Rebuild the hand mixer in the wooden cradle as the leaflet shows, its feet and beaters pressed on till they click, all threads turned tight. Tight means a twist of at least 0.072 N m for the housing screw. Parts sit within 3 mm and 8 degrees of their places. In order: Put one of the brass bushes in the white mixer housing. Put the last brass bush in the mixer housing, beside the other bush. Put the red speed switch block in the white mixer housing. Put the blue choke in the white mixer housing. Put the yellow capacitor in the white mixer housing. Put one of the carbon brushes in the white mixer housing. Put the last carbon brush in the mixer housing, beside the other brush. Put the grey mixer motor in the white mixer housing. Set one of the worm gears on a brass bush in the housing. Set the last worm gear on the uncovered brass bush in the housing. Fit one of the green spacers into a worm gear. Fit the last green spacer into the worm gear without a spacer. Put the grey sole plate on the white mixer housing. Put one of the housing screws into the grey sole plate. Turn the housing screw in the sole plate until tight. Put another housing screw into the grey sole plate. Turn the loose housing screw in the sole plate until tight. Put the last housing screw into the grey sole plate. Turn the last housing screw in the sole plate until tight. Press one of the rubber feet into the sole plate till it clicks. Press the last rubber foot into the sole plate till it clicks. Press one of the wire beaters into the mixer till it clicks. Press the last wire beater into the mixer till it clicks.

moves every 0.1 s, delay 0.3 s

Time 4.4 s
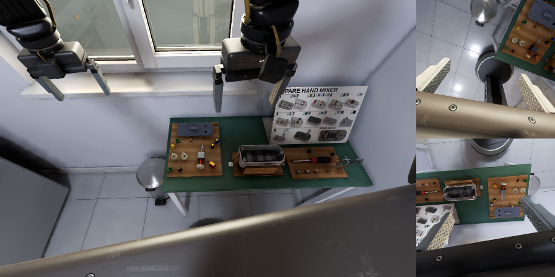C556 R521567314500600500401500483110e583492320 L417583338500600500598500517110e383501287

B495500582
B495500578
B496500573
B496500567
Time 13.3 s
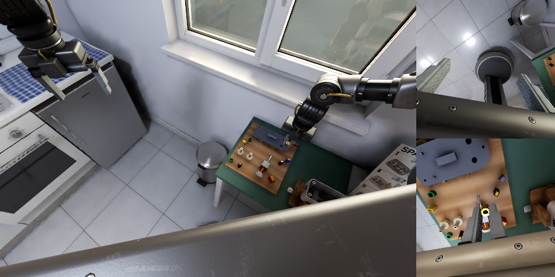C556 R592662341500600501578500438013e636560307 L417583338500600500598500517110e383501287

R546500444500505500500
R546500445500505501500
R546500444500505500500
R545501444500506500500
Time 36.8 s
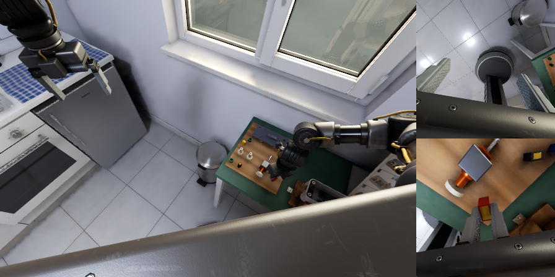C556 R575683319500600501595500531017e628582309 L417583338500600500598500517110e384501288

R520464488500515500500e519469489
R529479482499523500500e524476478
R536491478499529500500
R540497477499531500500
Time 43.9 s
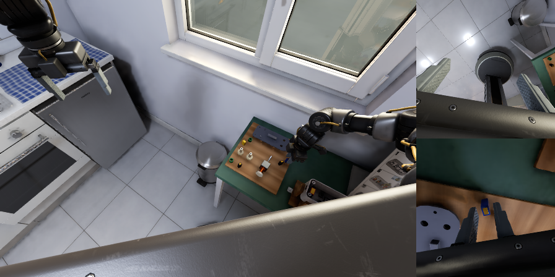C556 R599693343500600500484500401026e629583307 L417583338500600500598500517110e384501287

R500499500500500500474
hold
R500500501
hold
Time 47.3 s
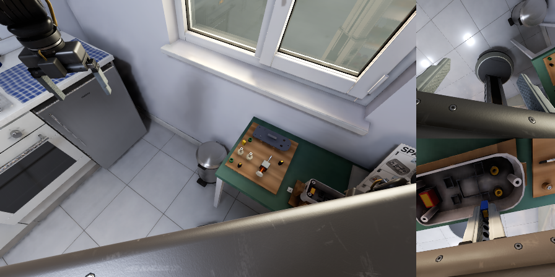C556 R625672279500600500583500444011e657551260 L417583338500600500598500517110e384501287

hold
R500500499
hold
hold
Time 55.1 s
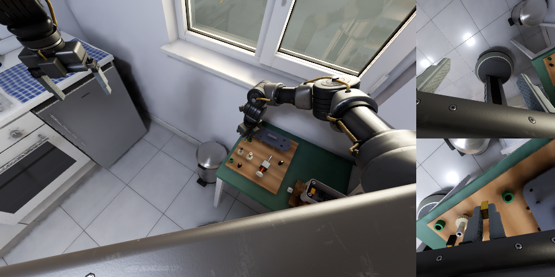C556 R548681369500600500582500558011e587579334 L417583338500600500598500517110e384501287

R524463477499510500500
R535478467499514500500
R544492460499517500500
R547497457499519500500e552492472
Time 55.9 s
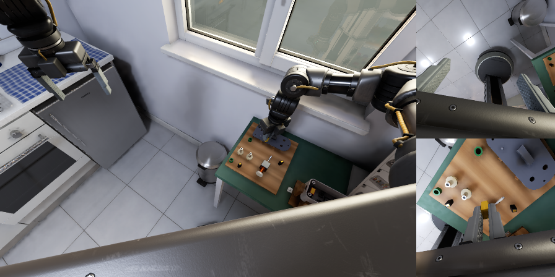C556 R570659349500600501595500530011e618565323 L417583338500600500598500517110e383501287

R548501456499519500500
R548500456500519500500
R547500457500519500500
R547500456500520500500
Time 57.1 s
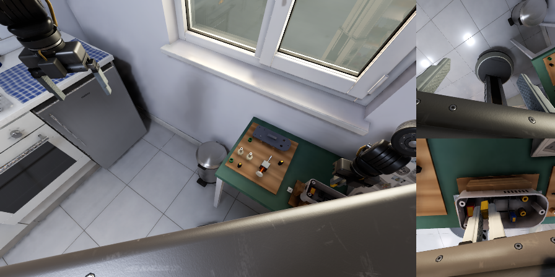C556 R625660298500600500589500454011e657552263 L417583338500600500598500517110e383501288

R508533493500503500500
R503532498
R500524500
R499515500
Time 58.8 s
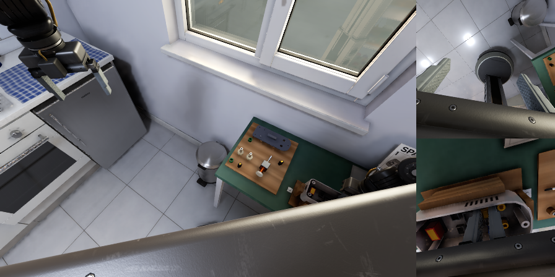C556 R633677291500600500583500444011e656555266 L417583338500600500598500517110e384501288

R500504500
R500503500
R500502500
R500500500
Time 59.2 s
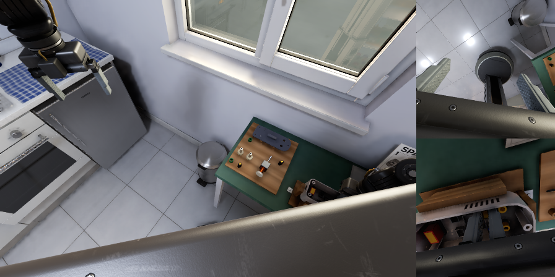C556 R633679291500600500583500444011e656556267 L417583338500600500598500517110e384501288

hold
hold
hold
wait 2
R500500500500500500510
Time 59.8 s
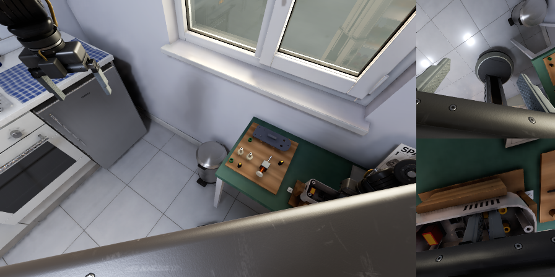C556 R633679291500600500583500444011e656556267 L417583338500600500598500517110e384501288

R500500500500500500503
hold
R500497500
R500492499
R500483500
R500473500
R496467504500501500500
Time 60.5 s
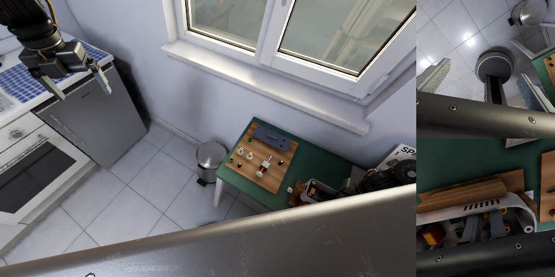C556 R633679290500600500583500444014e656555266 L417583338500600500598500517110e384501287

R492465508500503500500
R481474520500508500500
R471486533500514500500
R461496544499517500500
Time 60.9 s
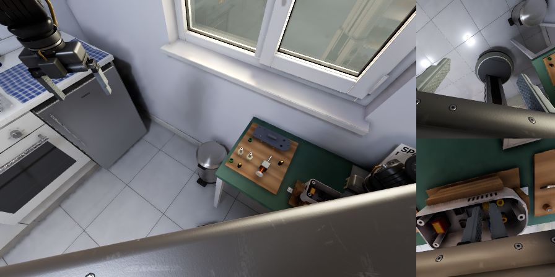C556 R632668291500600500582500443014e657550260 L417583338500600500598500517110e384501288

R458500549499519500512
R457500550499519500500
R457500549500520500500
R457500548500520500500e473518555
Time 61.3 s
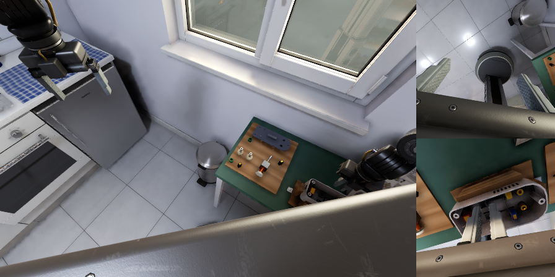C556 R621663304500600500570500429014e654556273 L417583338500600500598500517110e384501288

R456501549500520500500e469515555
R459509546500518500500e466517551
R464522541500516500500e466521543
R474535529500512500500e470525531
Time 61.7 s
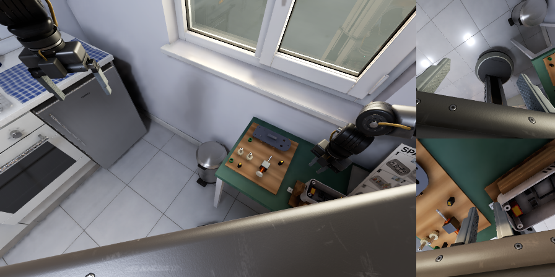C556 R604663324500600500549500413026e644564295 L417583338500600500598500517110e384501288

R484541518501507500500e475524521
R493537507501503500500
R498527502501501500500
R501515499
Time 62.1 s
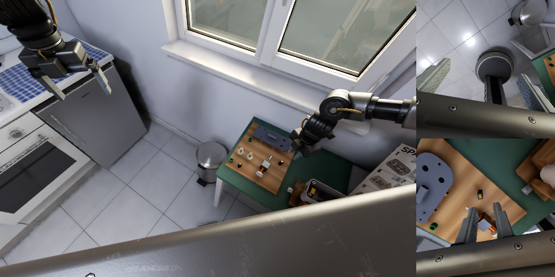C556 R592672338500600499531499405026e633573308 L417583338500600500598500517110e384501287

hold
hold
hold
hold
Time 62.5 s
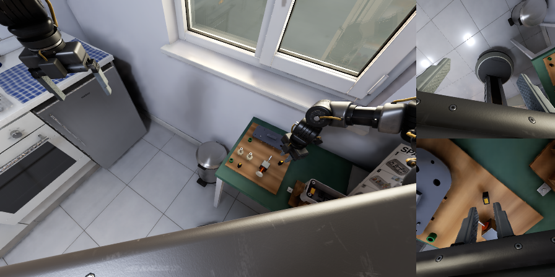C556 R590682340500600500529500404026e630577309 L417583338500600500598500517110e383501288

R500506500500501500500
R500513500
R499522499500501500500
R500526499500501500500
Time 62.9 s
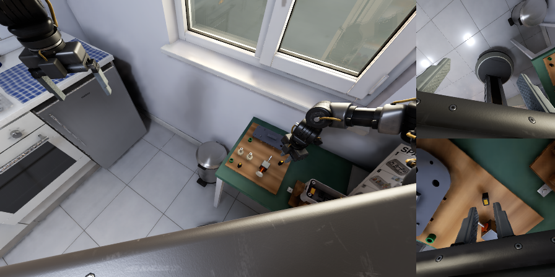C556 R590683340500600500529500404026e630577309 L417583338500600500598500517110e384501288

R500523499
R500515500
R499507500
R500503500
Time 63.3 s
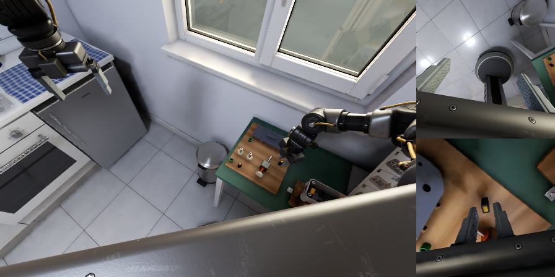C556 R590692339500600500527500404026e627582310 L417583338500600500598500517110e384501287

hold
R500500500500500500474
hold
hold
hold
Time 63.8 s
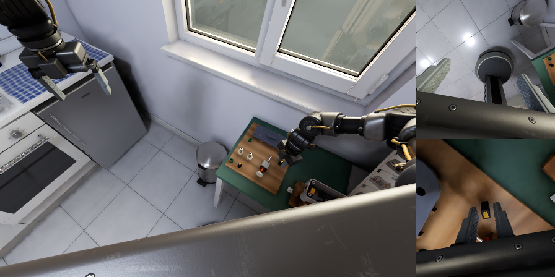C556 R590694339500600500527500404026e626584310 L417583338500600500598500517110e384501288

hold
hold
R500494500
R500487500
R500475500
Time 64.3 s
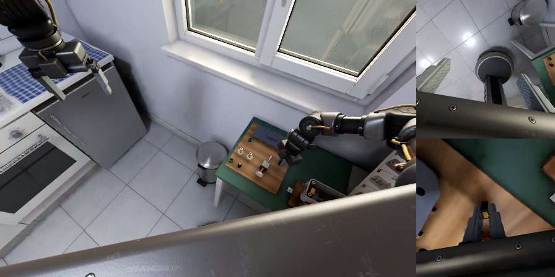C556 R590694339500600500527500404011e626584310 L417583338500600500598500517110e384501288

R500466500
R500455500
R501449499
R504447494499498500500
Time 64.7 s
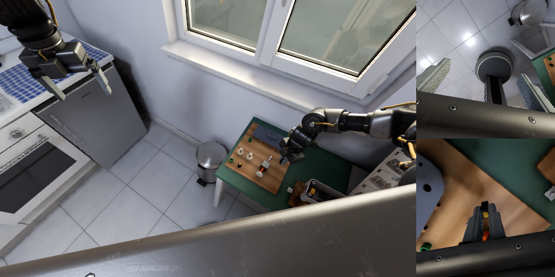C556 R590685339500600500527500404011e629579309 L417583338500600500598500517110e384501287

R509450487499494500500e519470488
R517463473500488500500
R525479462500482500500
R532492453499478500500
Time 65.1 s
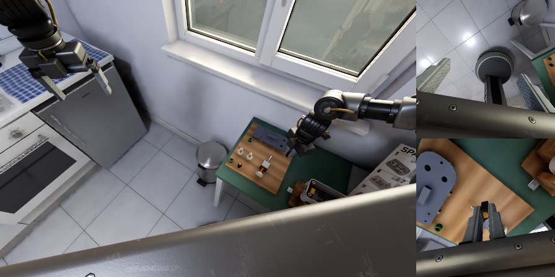C556 R592665337500600500530501405011e636568306 L417583338500600500598500517110e384501287

R535498449499476500500
R535500448499476500500
R534500449500476500500
R531501453500478500500
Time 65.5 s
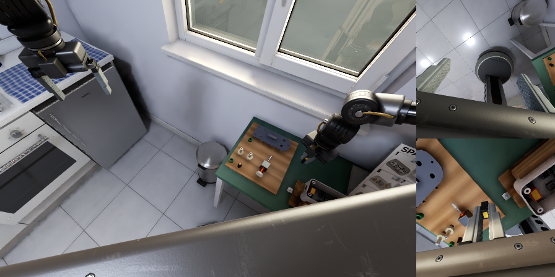C556 R603660321500600500555500416011e647562290 L417583338500600500598500517110e384501288

R527505458500480500500
R520517469500485500500
R513528481500491500500
R506533492500496500500
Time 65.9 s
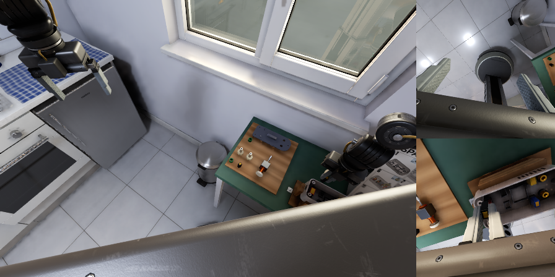C556 R615660302500600500577500437011e655556272 L417583338500600500598500517110e384501288

R503531498
R501524501
R500516500
hold
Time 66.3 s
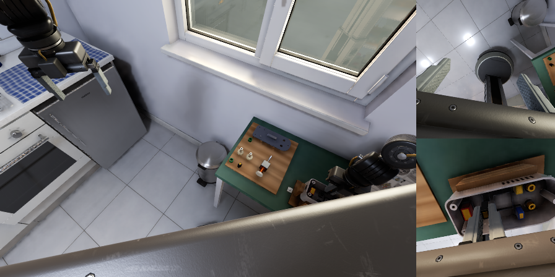C556 R619672297500600500583500444011e655558272 L417583338500600500598500517110e383501287

R499502499
hold
hold
hold
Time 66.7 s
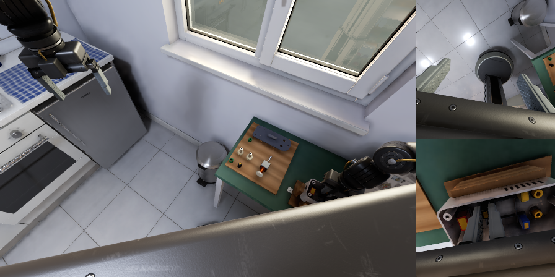C556 R619676297500600500583500444011e654560274 L417583338500600500598500517110e384501288

R500500500
R500502500
R500504500
R499504500
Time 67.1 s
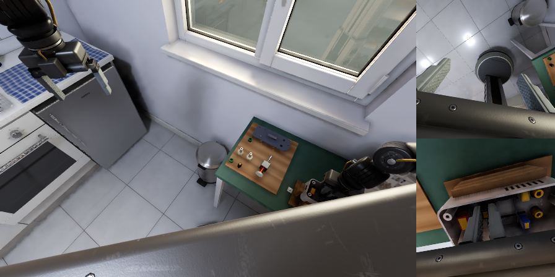C556 R619676297500600500583500444011e654560274 L417583338500600500598500517110e384501287

R500504500
R500504500
R500504499
R499504499
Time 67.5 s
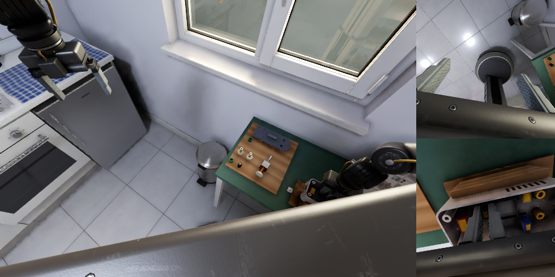C556 R618678297500600500583500444011e654561275 L417583338500600500598500517110e384501287

R500503499
R500502500
R500500500
hold
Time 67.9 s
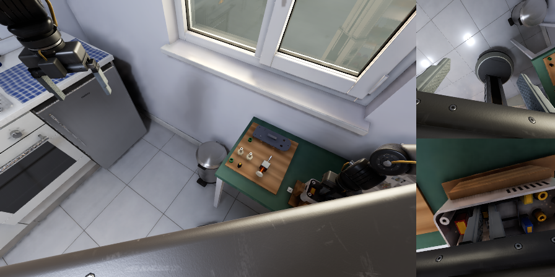C556 R618679297500600500583500444011e653562275 L417583338500600500598500517110e384501288

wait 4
R500500500500500500510
R500500500500500500503
R500499500
R500495500
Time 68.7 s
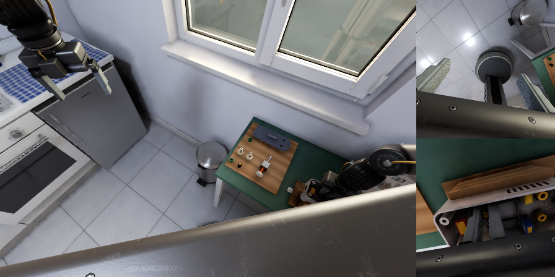C556 R618679297500600500583500444011e653562275 L417583338500600500598500517110e384501288

R500489500
R500479500
R499471500
R493467503500501500500
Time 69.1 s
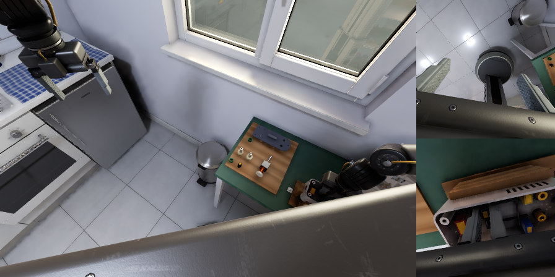C556 R619678297500600500583500444014e654561274 L417583338500600500598500517110e384501287

R485468507500503500500
R470478515500506500500
R458490522500508500500
R447498527499510500500
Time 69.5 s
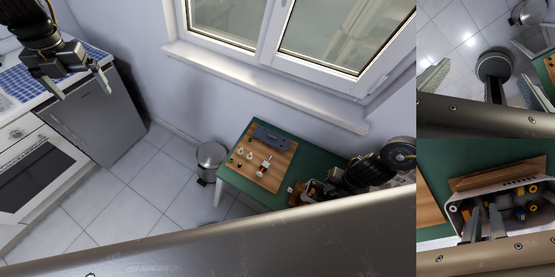C556 R617667298500600500582500443014e655556271 L417583338500600500598500517110e384501288

R443500529499511500512
R442501529499512500500e463524562
R441500529500512500500
R441500529500512500500
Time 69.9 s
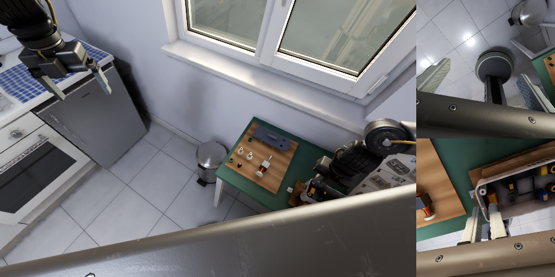C556 R600663306500600500575500434014e648565288 L417583338500600500598500517110e384501288

R442500527500512500500e448510556
R441500528500512500500e443499557
R443500529500511500500e443495550
R442501528500511500500e440494544
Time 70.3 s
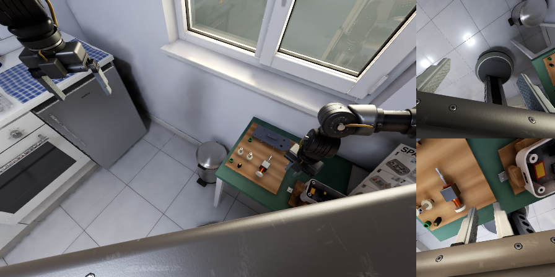C556 R578663318500600500563500423026e630572311 L417583338500600500598500517110e384501288

R444505527500511500500e440496537
R450517524500510500500
R460529520500509500500
R474538513
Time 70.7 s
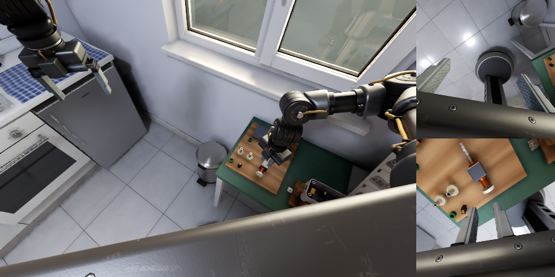C556 R555664329500600500551500414026e607570329 L417583338500600500598500517110e384501287

R486539507501503500500
R496531502
R500520500
R501509500
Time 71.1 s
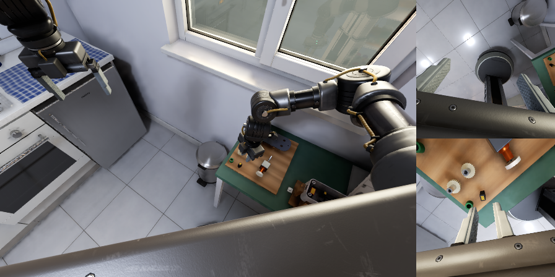C556 R541675336501600499542499409026e593578333 L417583338500600500598500517110e384501287

hold
hold
hold
R500506499
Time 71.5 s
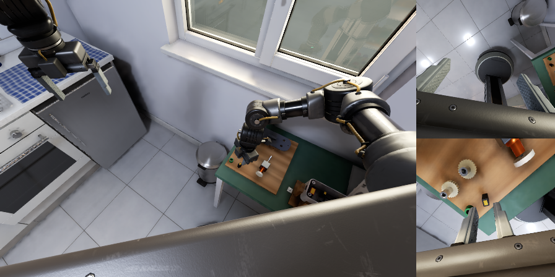C556 R540682337500600500541500409026e592582332 L417583338500600500598500517110e384501288

R499513499
R498522499
R498526500
R499523500
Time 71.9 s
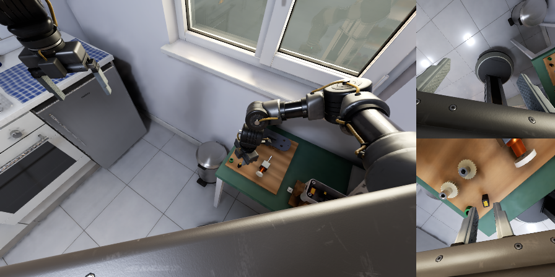C556 R540684336500600500541500409026e592583331 L417583338500600500598500517110e384501288

R500515500
R500507500
hold
hold
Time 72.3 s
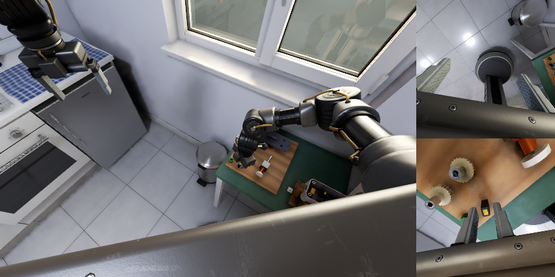C556 R539693336500600500541500409026e589589330 L417583338500600500598500517110e384501287

R500500500500500501474
hold
R500500500
hold
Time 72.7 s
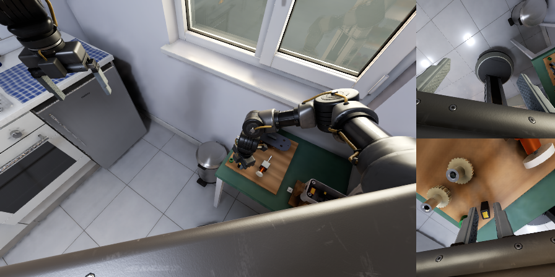C556 R539694336500600500541500409026e590589330 L417583338500600500598500517110e384501288

hold
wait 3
R500494500
R500487500
R500476500
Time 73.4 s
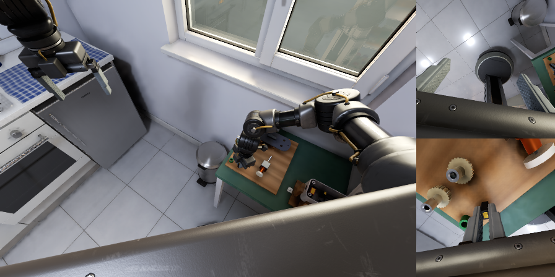C556 R539694336500600500541500409011e590589329 L417583338500600500598500517110e384501287

R500466499
R500455500
R501448499
R507446496499498499500
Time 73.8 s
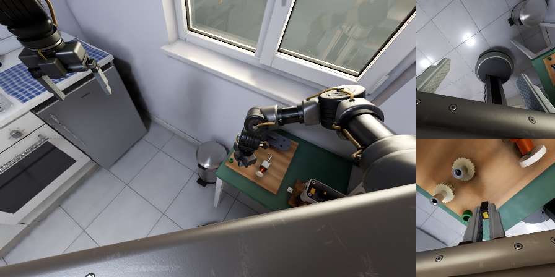C556 R539685336499600501541501409011e592585331 L417583338500600500598500517110e384501287

R516449490499496499500e515457506
R532463480499493499500e530463497
R547479470500490500500e544477484
R557493464499488500500e556492472
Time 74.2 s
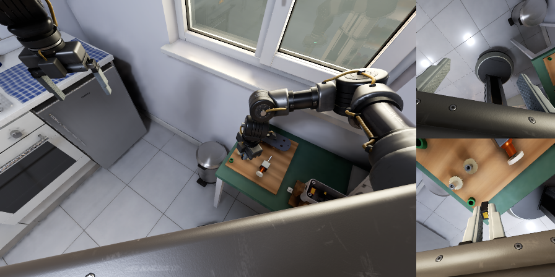C556 R542665335500600501543501410011e597571333 L417583338500600500598500517110e384501287

R560498462499488500500e558496465
R561500462499488500500e558496458
R560501461500487500500e558495451
R559500462500487500500e558495442
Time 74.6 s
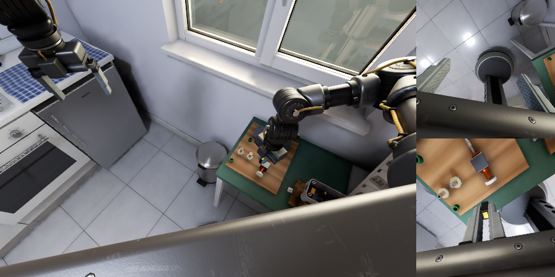C556 R562660323500600500556500417011e617565324 L417583338500600500598500517110e384501288

R560500462500487499500e556495434
R561500462500488499500e552491427
R561500462500488500500e545484422
R556501464500488500500
